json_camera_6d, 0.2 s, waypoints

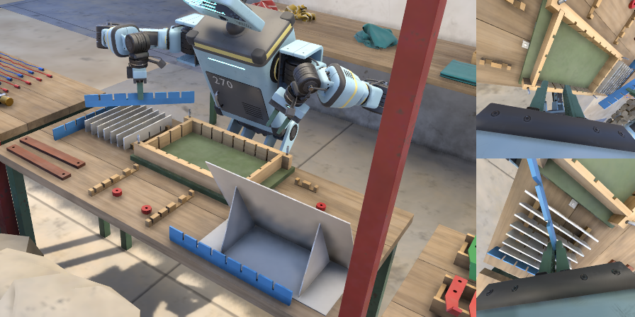R -368 -236 1950, -5 85 52, 20 52 -83, 4. L 118 -103 1654, -40 63 67, -81 -59 6, 30. Base. Camera 960, 5 -86 -51
{"right": {"position": [-0.368, -0.236, 1.950], "rotation": [0.979, -0.056, 0.195, 0.195, 0.517, -0.834], "gripper": 0.004}, "left": {"position": [0.118, -0.103, 1.654], "rotation": [-0.430, 0.512, -0.743, -0.808, -0.585, 0.064], "gripper": 0.030}, "base": [0.000, 0.000, 0.000]}

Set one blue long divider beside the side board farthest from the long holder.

{"right": {"position": [-0.312, -0.219, 1.928], "rotation": [0.998, 0.017, 0.067, 0.048, 0.519, -0.854], "gripper": 0.000}, "left": {"position": [0.118, -0.103, 1.655], "rotation": [-0.430, 0.513, -0.743, -0.808, -0.586, 0.064], "gripper": 0.030}, "base": [0.000, 0.000, 0.000]}
